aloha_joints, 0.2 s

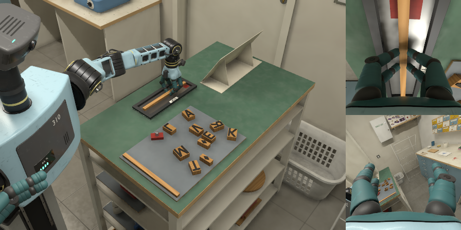R joints 27 53 42 128 -70 82 -71, 368 -273 551, 66 75 -10, 68 -65 -34, 112, tips 19 -66 131, 19 66 131, -19 66 131, -19 -66 131. L joints -32 59 51 51 -117 87 -78, 158 742 22, 1 -5 -100, 94 -33 2, 10, tips 18 13 130, 19 -13 131, -19 -13 130, -19 13 130. Torso joints 781. Base. Camera 659 -486 1032, -28 70 -66, 93 37 0
[-0.564, 1.031, 0.886, 0.891, -2.041, 1.511, -1.364, 0.09, 0.018, 0.013, 0.130, 0.019, -0.013, 0.131, -0.019, -0.013, 0.130, -0.019, 0.013, 0.130, 0.476, 0.922, 0.726, 2.231, -1.215, 1.432, -1.231, 1.00, 0.019, -0.066, 0.131, 0.019, 0.066, 0.131, -0.019, 0.066, 0.131, -0.019, -0.066, 0.131, 0.781, 0.000, 0.000, 0.000]

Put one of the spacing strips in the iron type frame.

[-0.569, 1.029, 0.892, 0.900, -2.042, 1.514, -1.360, 0.00, 0.018, 0.000, 0.124, 0.019, 0.009, 0.119, -0.019, 0.008, 0.119, -0.019, -0.007, 0.120, 0.476, 0.921, 0.726, 2.231, -1.215, 1.432, -1.231, 1.00, 0.019, -0.066, 0.131, 0.019, 0.066, 0.131, -0.019, 0.066, 0.131, -0.019, -0.066, 0.131, 0.781, 0.000, 0.000, 0.000]
